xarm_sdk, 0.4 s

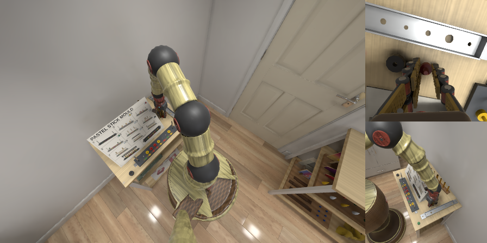R 544 -203 822, -1 0 -100, -96 -27 1, 21. Base. Camera 24 138 1754, 33 -38 -86, -75 -67 0
arm.set_servo_cartesian([543.9, -203.4, 822.4, 179.6, 0.4, -74.3])
arm.set_gripper_position(133)
base.move(0.0, 0.0, 0.0)

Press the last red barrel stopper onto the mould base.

arm.set_servo_cartesian([543.9, -203.8, 842.8, 179.6, 0.4, -74.3])
arm.set_gripper_position(0)
